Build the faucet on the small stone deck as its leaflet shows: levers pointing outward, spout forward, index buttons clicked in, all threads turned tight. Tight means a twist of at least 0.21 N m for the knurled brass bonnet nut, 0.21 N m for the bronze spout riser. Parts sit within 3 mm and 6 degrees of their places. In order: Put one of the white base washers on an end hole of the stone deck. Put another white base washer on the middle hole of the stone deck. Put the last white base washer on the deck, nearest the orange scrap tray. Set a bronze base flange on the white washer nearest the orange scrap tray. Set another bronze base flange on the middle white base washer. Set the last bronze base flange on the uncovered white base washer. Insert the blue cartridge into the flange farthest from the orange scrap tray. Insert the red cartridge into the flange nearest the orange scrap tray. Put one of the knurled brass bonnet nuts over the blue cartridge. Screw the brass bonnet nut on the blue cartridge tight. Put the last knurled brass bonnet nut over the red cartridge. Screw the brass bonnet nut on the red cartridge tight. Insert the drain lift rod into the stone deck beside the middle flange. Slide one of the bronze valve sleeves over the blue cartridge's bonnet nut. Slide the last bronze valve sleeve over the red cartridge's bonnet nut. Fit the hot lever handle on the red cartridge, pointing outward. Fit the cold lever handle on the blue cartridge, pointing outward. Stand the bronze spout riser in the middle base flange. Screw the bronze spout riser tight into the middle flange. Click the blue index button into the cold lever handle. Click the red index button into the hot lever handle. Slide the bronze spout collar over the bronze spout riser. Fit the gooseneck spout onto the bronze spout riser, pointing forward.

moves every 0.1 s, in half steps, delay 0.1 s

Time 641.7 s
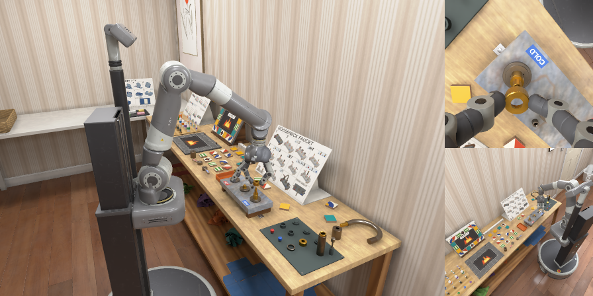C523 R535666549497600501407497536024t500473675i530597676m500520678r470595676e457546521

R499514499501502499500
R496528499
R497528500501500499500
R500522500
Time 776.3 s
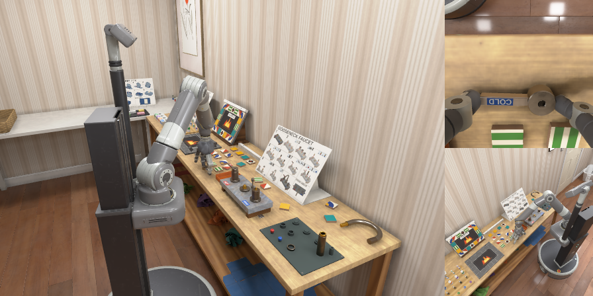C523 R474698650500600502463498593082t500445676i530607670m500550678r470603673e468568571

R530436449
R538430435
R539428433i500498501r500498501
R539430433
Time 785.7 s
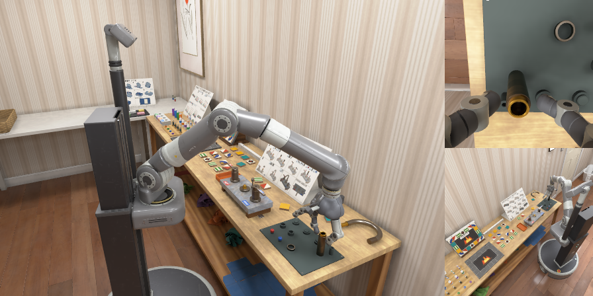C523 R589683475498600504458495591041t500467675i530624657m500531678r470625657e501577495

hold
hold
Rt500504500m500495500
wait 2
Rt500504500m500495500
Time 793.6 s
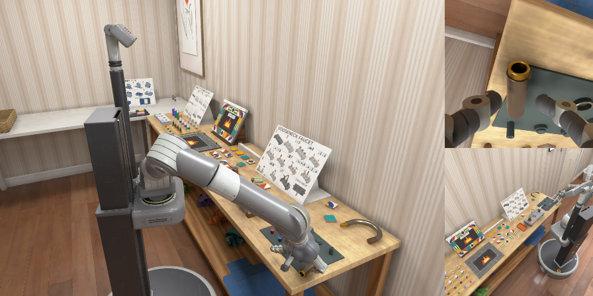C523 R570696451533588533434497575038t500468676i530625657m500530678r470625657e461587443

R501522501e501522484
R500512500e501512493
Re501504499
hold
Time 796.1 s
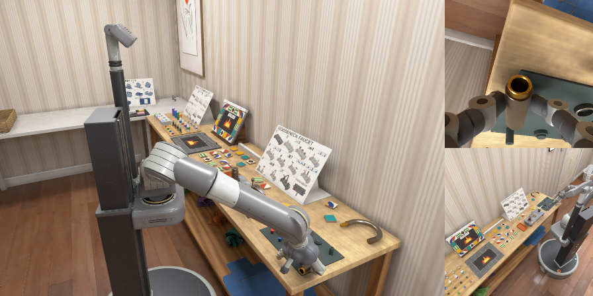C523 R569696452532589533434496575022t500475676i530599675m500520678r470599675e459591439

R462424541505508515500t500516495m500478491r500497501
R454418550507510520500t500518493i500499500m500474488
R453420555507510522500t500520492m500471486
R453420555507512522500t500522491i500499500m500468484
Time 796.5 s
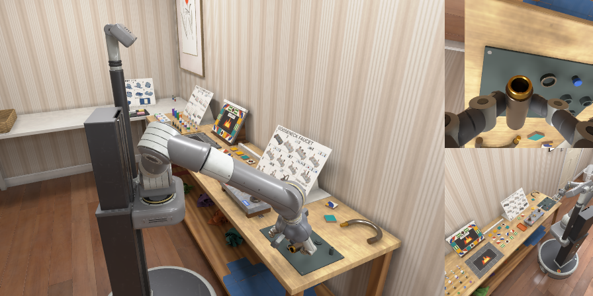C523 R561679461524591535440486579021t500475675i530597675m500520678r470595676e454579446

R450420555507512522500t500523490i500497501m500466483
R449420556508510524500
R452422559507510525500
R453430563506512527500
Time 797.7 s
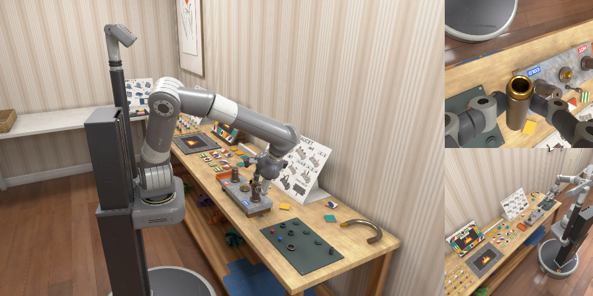C523 R531649512472586543499455589021t500476675i530594676m500520678r470595676e456555478

R468504601496520543500
R474508600494518543500
R479512603492516544500
R491522602492516544500
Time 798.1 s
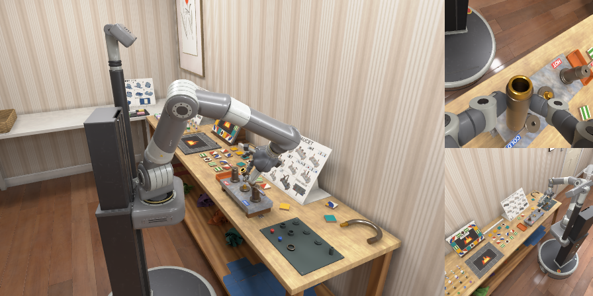C523 R523650535451575545526464589021t500476675i530594676m500520678r470595676e468558482

R500532600491516546500
R510540599489516544500
R517546597489514542500
R518544584489512536500
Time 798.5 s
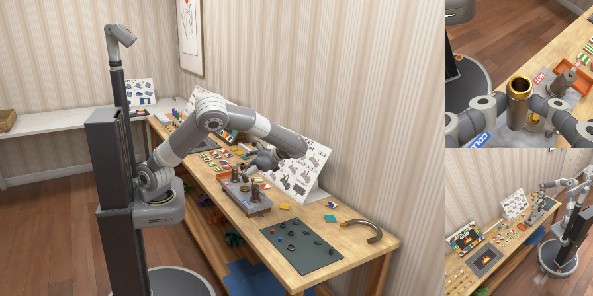C523 R524658558433558546546484587021t500476675i530594676m500520678r470595676e489569486

R517538567490508529500
R512524543494506519500
R505510518499504507500
hold
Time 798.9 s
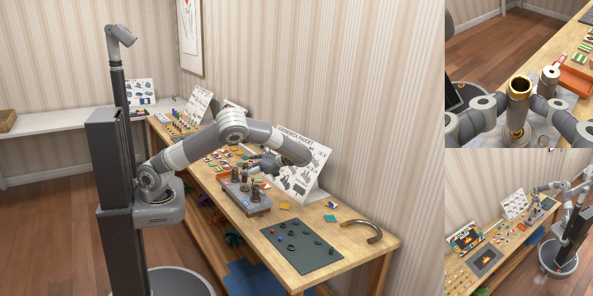C523 R526665571424547545552501586021t500476675i530594676m500520678r470595676e506583493

hold
hold
hold
R500508500500502494500
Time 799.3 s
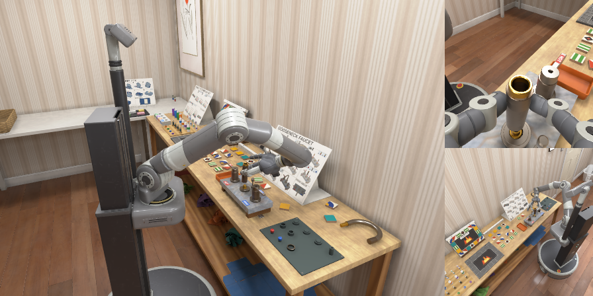C523 R526664571425547546552500585021t500476675i530594676m500520678r470595676e506583493

R500516503500502492500
R500514503500502494500
R500510500
R499510499
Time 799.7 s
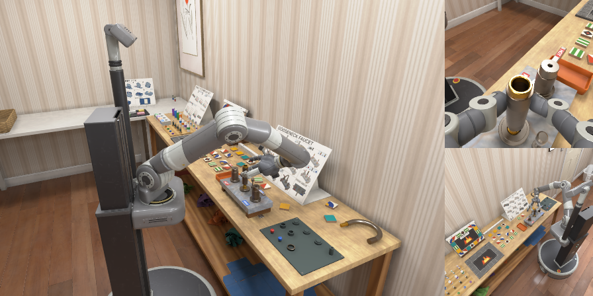C523 R526668571427550547553498585021t500476675i530594676m500520678r470595676e505582493

R500510500
R500516500
R500520500
R500514500
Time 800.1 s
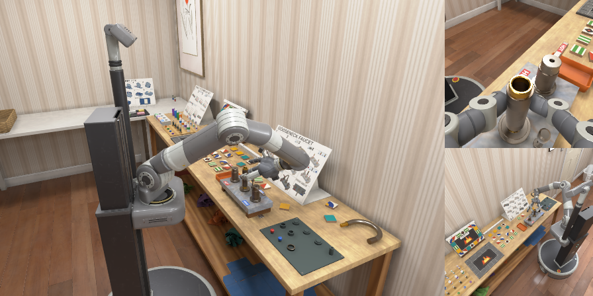C523 R526671571427550547553498585021t500476675i530594676m500520678r470595676e506584493

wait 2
Rt500512496m500482493
Rt500501500m500499500
Rt500498500m500501500
Rt500498500m500503500
Rt500497500m500503500
Rt500493500i500509496m500510500r500508496
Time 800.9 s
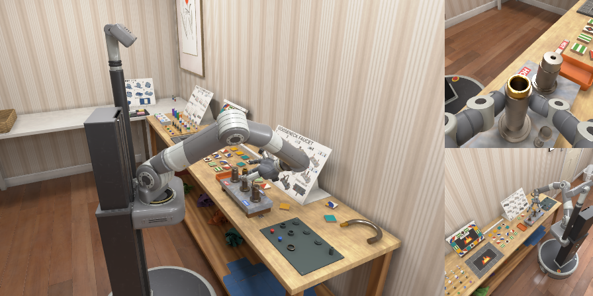C523 R526672571427550547553498585026t500473676i530594676m500521678r470595676e507584493

Rt500491500i500519490r500516491
Rt500494500i500520489r500517491
Rt500499500i500516489r500516490
Rt500501500i500510492r500513490
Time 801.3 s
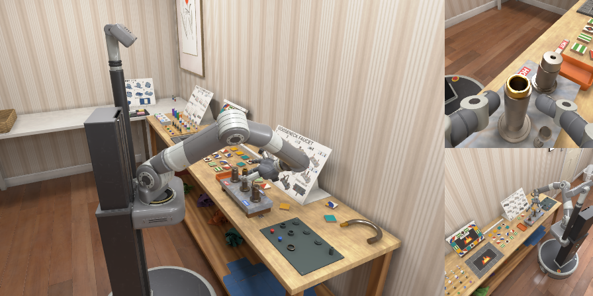C523 R526672571427550547553498585042t500465676i530610668m500530678r470608669e507585493

Ri500508493r500511491
Ri500511491
R500484500r500505496
R500458500i500505496
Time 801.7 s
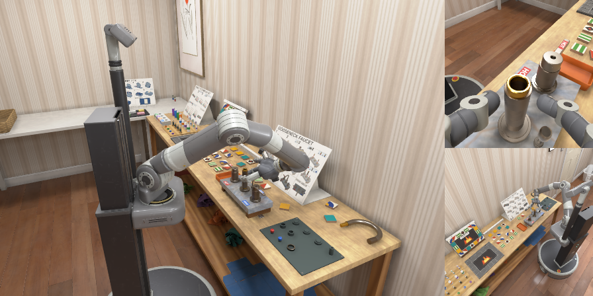C523 R526672571427550547553498585042t500466676i530619662m500531678r470622659e507584493

R499440499504494490500i500501499
R497438500513482474500
R496446502519472461500i500501499
R497460503523466454500
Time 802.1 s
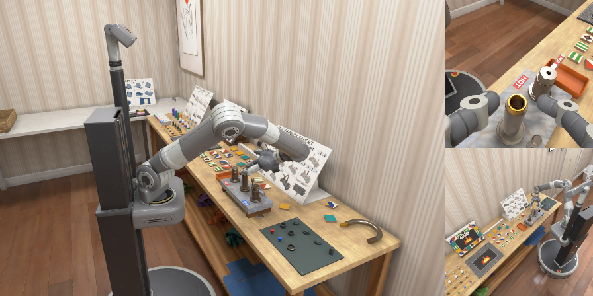C523 R526661571430555545547489587042t500466676i530623659m500531678r470624657e501577493

R496472502523462451500
R496478502520458451500
R496484502518456451500
R497488503515454454500
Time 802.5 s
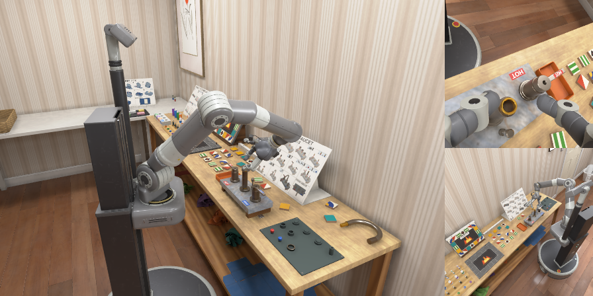C523 R526654571442572537511462592042t500466676i530623658m500531678r470625657e491568493

R496492502512450457500
R496496502509448457500
R494498503508446459500
R494500503507446460500
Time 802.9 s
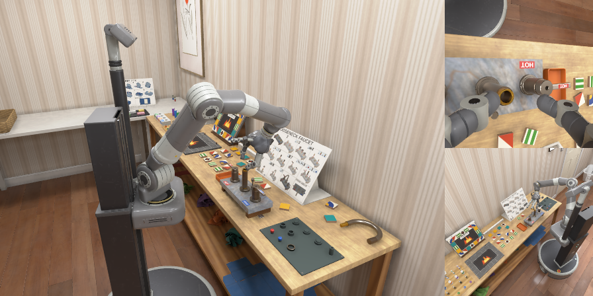C523 R525653571457587526463457582042t500466676i530623658m500531678r470625657e482561494

R497502503504444463500
R496504502500442465500
R494506503496442466500
R496508502494442468500
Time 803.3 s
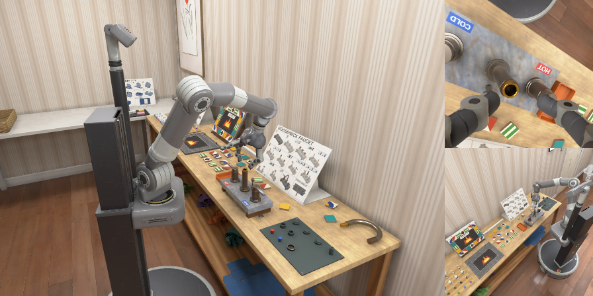C523 R525654572476596514421472554042t500466676i530623658m500531678r470625657e475556496

R496508502492448473500
R496506502492458479500
R499504501495472487500
R500502500497488494500
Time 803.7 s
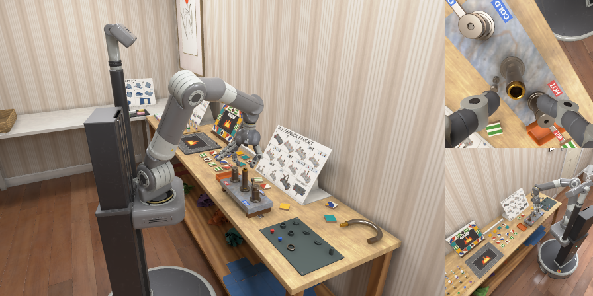C523 R524655572493600502402493519042t500466676i530623658m500531678r470625657e469552499

R500500500
hold
hold
R500516500
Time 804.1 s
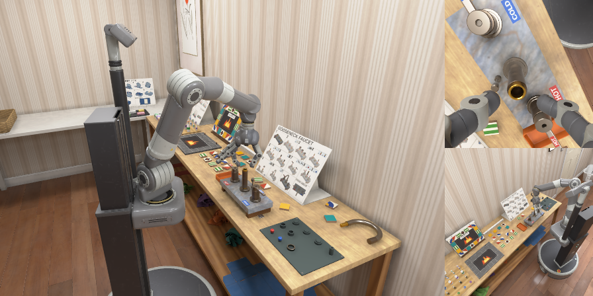C523 R524655572496600501401496514042t500466676i530623658m500531678r470625657e468552500

R500532500
R500536500
R500530500
R499524499
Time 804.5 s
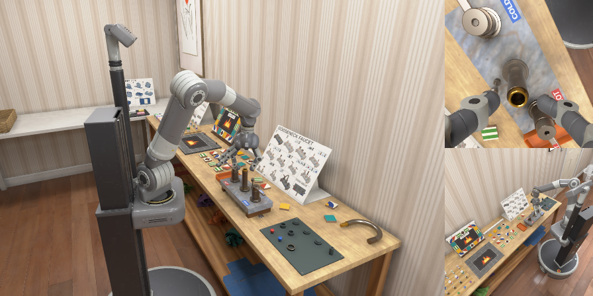C523 R524661572495600501401495514042t500466676i530623658m500531678r470625657e471553500

R500518500
R500510500
hold
hold
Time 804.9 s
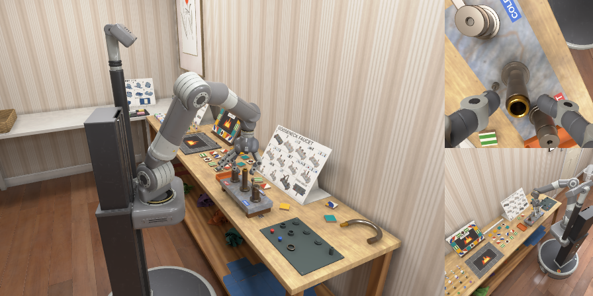C523 R524665572495600501401495514042t500466676i530623658m500531678r470625657e473554500

Rt500504500m500496500
Rt500505500m500495500
hold
Rt500505500m500495500
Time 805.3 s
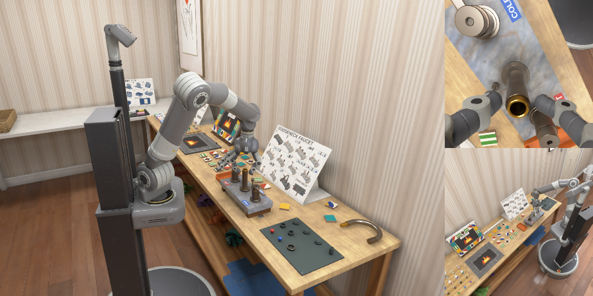C523 R524665572496600501401496514035t500469676i530623658m500528678r470625657e473554500

Rt500505500m500495500
Rm500495500
Rt500504500m500495500
Rt500499500m500495500
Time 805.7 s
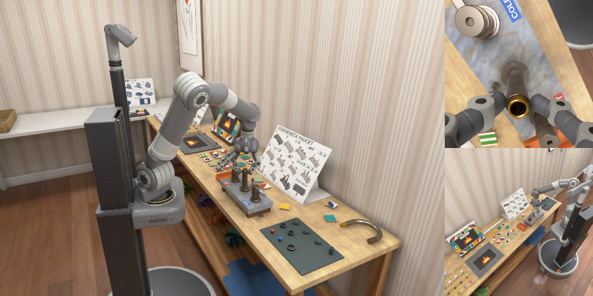C523 R524665572496600501401496514026t500473676i530623658m500523678r470625657e473554500

Rt500501500m500499500
Rt500508498i500499500m500489496r500497503
Rt500516495i500496503m500479491r500493506
Rt500520492i500492506m500472487
Ri500493505r500492506
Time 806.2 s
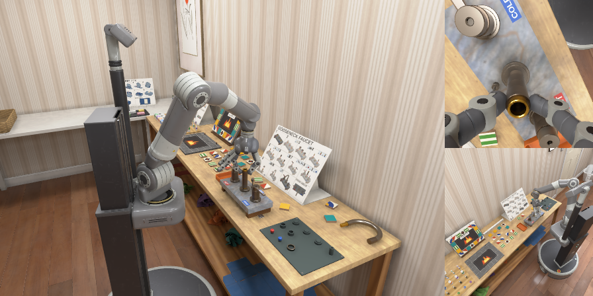C523 R524665572496600501401496514022t500475676i530617663m500520678r470621661e473554500

Rt500519493i500495503m500472488r500492506
Ri500498501r500492506
Ri500501499r500492505
Ri500503498r500492505
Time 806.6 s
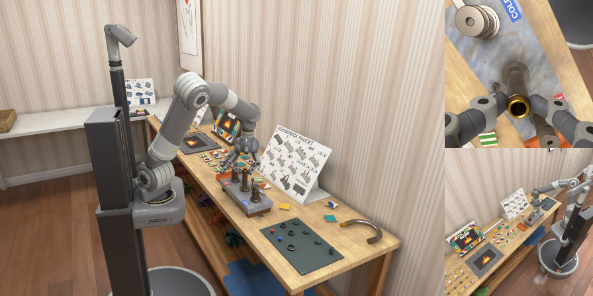C523 R524665572496600501401495514021t500476675i530604672m500520677r470612667e473554500

R500498500500504500500r500492505
R500498500500522500500r500492505
R500498500500546500500r500492504
R500498500500574500500
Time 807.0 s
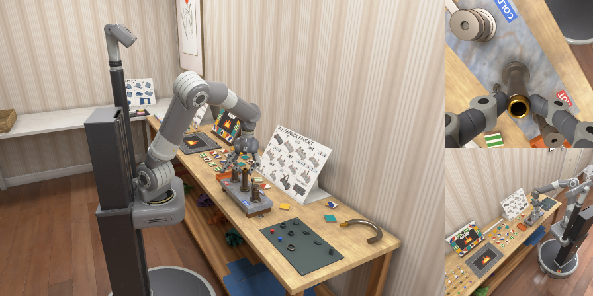C523 R524665572496600501404495526021t500476675i530605672m500520678r470602673e473554500

R500498500500594500500
R499498501500604500500i500503498r500496501
R499498501500606500500e465484530
R500498500500604500500
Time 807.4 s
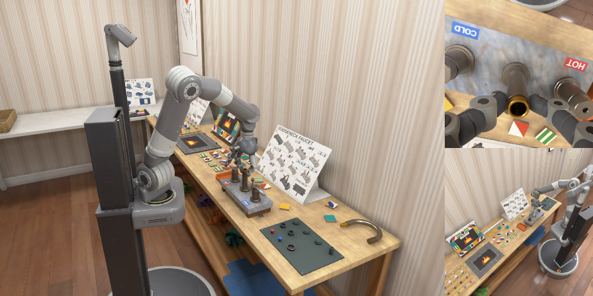C523 R524665572497600504445495584021t500476676i530605672m500520678r470596676e466550507

R500500500500604500500
R500500500500604500500
R500498500501600499500
R500498500500598500500
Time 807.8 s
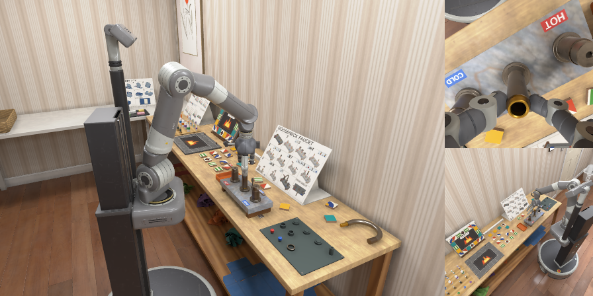C523 R524665572501600505522495597021t500476676i530605672m500520678r470594676e459547513

R501498501500596500500
R501500501500594500500
R500498500500592500500
R501500501500592500500
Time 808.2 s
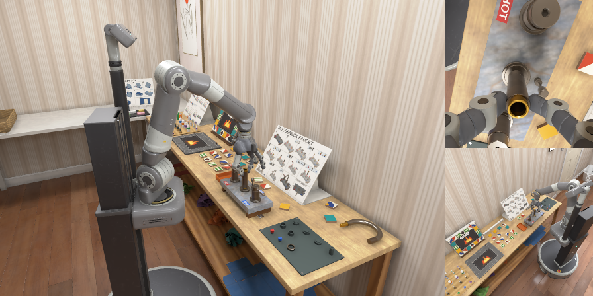C523 R524665572504600503582495557021t500476676i530605672m500520678r470594676e455546518

R501500501500592500500
R500498500499592499500
R501498501499590499500
R501500501500590500500e507502501
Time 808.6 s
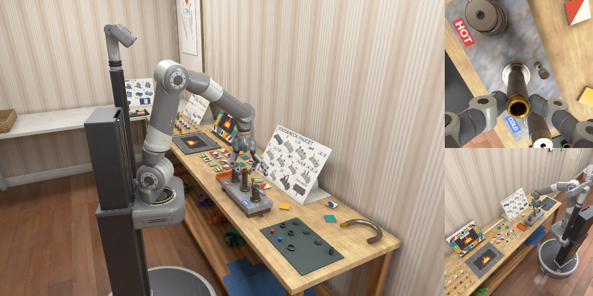C523 R524665572505600499599495490021t500476676i530605672m500520678r470594676e454546520

R500500500500592500500
R500498500500596500500
R501498501500596500500
R500500500500596500500
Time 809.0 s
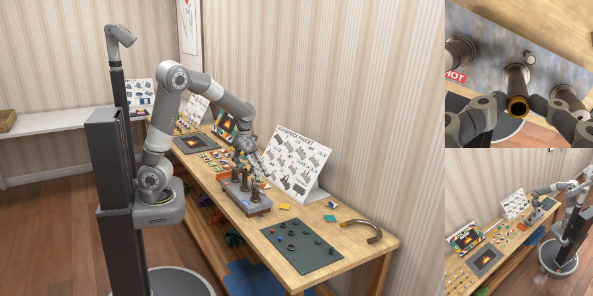C523 R524665572503600497568495427021t500476676i530605672m500520678r470594676e455546521

R500500500500596500500
R500498500500598500500
R500498500500600500500
R500500500499600499500
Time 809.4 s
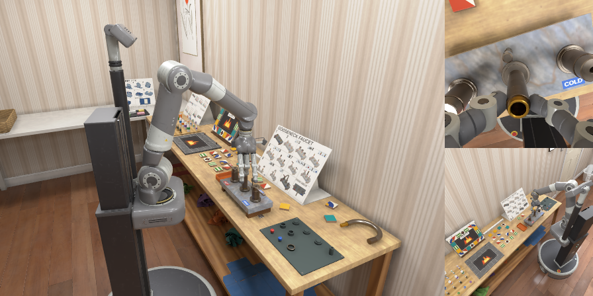C523 R524665572500600496499496400021t500476676i530605672m500520678r470594676e456546523

R500500500500600500500
R500500500500602500500e504500498
R500498500500594500500
R500498500500564500500
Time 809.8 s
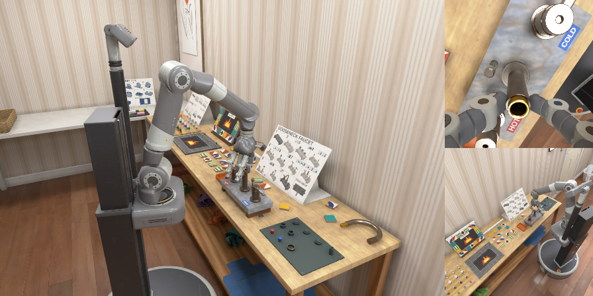C523 R524665572497600497430495429021t500476676i530605672m500520678r470594676e457547524

R500500500500534500500
R500500500500524500500
R500498500500522500500
R500500500500522500500e493498510
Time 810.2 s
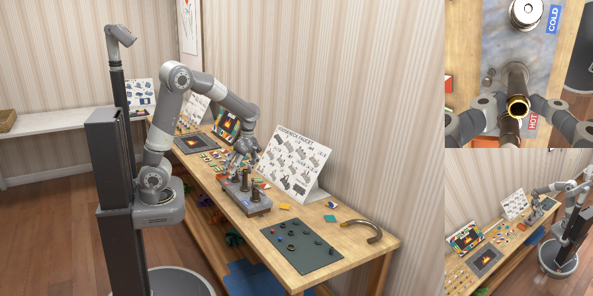C523 R524665572496600498412495453021t500476676i530605672m500520678r470594676e457547524

R500500500500516500500
hold
hold
R500498500500498500500t500513495i500502499m500480492
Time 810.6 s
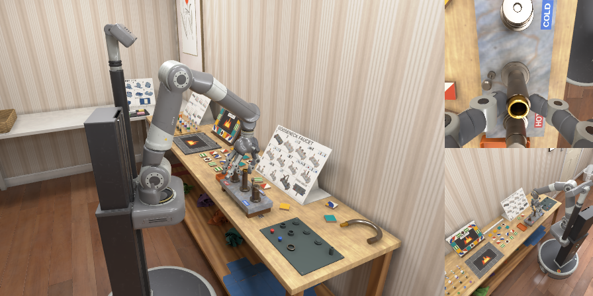C523 R524665572495600498408495461021t500476676i530605672m500520678r470594676e456546525

R500498500500496500500t500504499i500501500m500494498
R500500500500494500500t500499500m500501500
R500500500500494500500t500498500m500502500
R500500500500492500500t500497500m500503500
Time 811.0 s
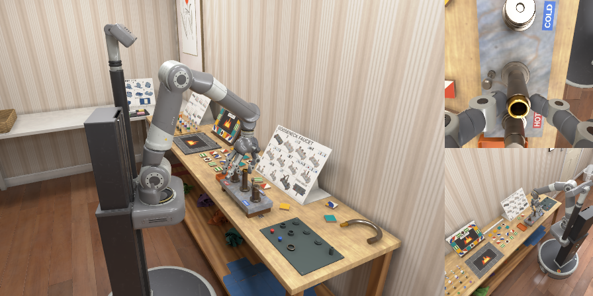C523 R524665572496600498409495458024t500474676i530605672m500522678r470594676e456546525

R499500499500484500500t500496500i500501499m500504500r500502499
R499500499500464500500t500494500i500508494m500506500r500516492
R501500499500444500500t500497500i500511492r500520489
R501500499500422500500i500519486m500503500
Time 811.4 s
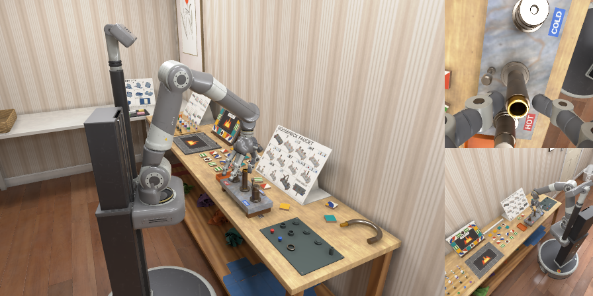C523 R524665572496600497420495440034t500470676i530604673m500527678r470602672e456546525

R500500500500404500500i500516488r500516489
R500498500500398500500i500511492r500511492
R500500500500398500500i500505495r500509493
R500500500500398500500i500504496
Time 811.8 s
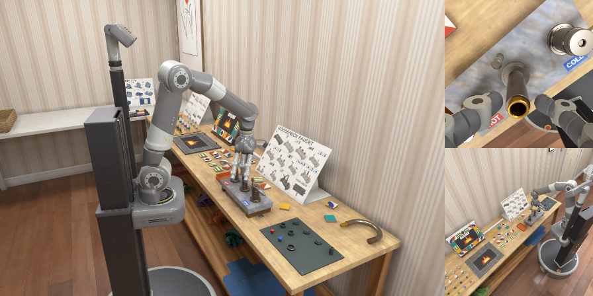C523 R524665572499600495480495402036t500469676i530621661m500529678r470621660e456546525

R500500500500400500500i500505496
R500500500500402500500i500503497r500501499
R500500500500404500500i500505496
R500498500500404500500
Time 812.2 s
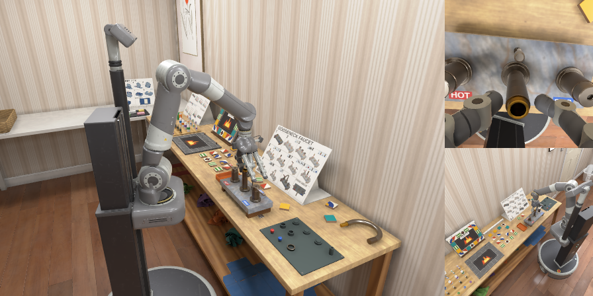C523 R524665572503600496554495416036t500469676i530622659m500529678r470624658e455546524

R500498500501404501500
R500500500501406501500
R500500500500410500500
R500500500500410500500
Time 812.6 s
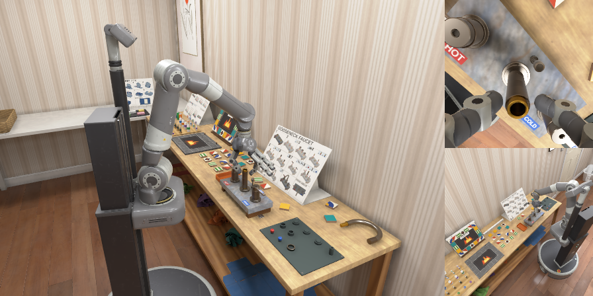C523 R525665572504600499596496474036t500469676i530625657m500529678r470624657e453545523

R500500500500410500500
R500500500500410500500
R500500500500410500500
R500500500500412500500
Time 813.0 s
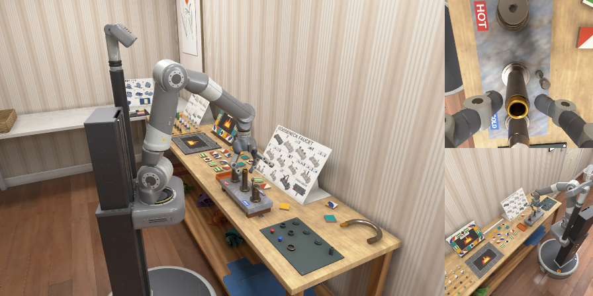C523 R525665572504600502591495542036t500469676i530625657m500529678r470624657e452545522

R500500500500412500500
R500500500500408500500
R500500500500408500500
R500500500500408500500e516504485
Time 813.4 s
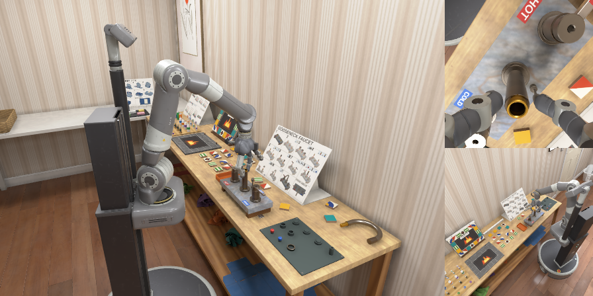C523 R524665572502600504542495591036t500469676i530625657m500529678r470624657e453545521

R500500500500406500500
R501500499500406500500
R500500500500404500500
R500500500500402500500
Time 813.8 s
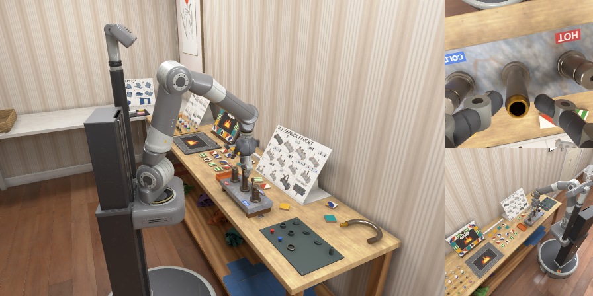C523 R524665572499600505471495596036t500469676i530625657m500529678r470624657e456546518

R499500499500400500500
R499500499499402501500
R500500500500414500500
R500500500500434500500
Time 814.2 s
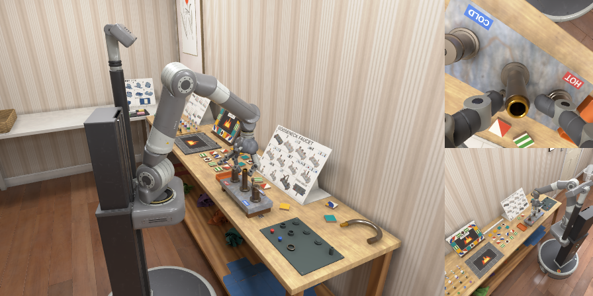C523 R524665572496600503413495550036t500469676i530625657m500529678r470624657e461548515

R500498500500464500500
R500500500500488500500
hold
hold
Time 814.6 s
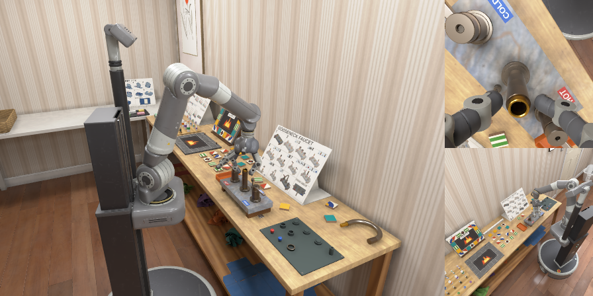C523 R524665572495600502404495527036t500469676i530625657m500529678r470624657e463548513

R500500500500504500500t500504500m500496500
R500500500500506500500t500505500m500495500
R500500500500506500500t500505500m500495500
R500500500500506500500t500505500m500495500
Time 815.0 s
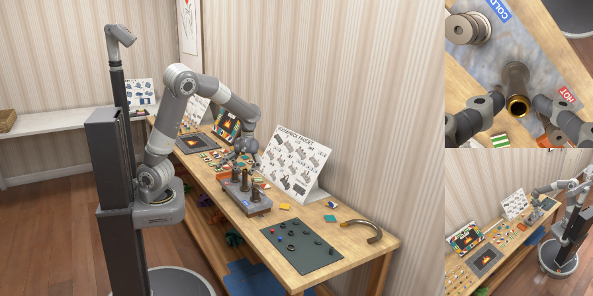C523 R524665572495600502405495530029t500472676i530625657m500525678r470624657e463548513

R500500500500508500500t500501500m500495500
R499500499500514500500m500495500
R499500499500536500500t500506498i500499501m500492497r500499501
R500500500500558500500t500517494i500495504m500477490r500495504
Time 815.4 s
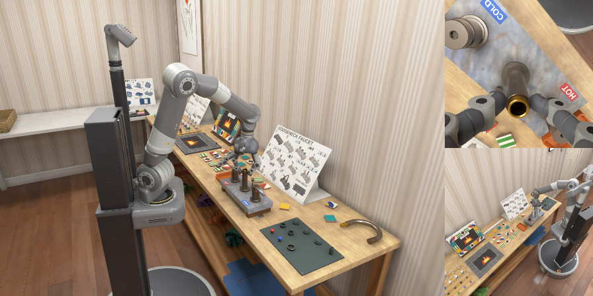C523 R524665572496600502408495540025t500473676i530625657m500522679r470624657e462548514

R501500501500578500500t500527489i500493506m500464481r500493506
R501498501500592500500t500529487i500493506m500461478r500493506
R500498503500598500500i500492506m500460478r500492506
R500498503500600500500i500492506r500492506
